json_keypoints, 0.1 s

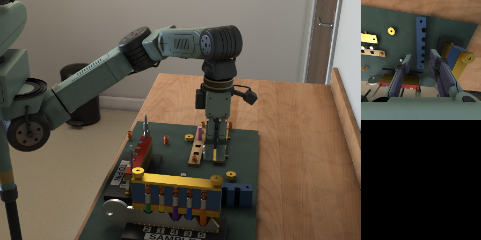R 706 -179 168, -1 0 -100, -3 -100 0, 42. Base. Camera 616 -1220 744, 1 90 -44, 100 0 2
{"arm": {"points": [707.2, -179.6, 288.4, 706.9, -148.4, 168.5, 705.4, -210.1, 168.3]}, "base": [0.0, 0.0, 0.000]}

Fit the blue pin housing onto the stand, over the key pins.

{"arm": {"points": [708.9, -178.9, 253.2, 709.3, -147.7, 133.3, 707.7, -209.5, 133.1]}, "base": [-0.1, 0.1, 0.000]}
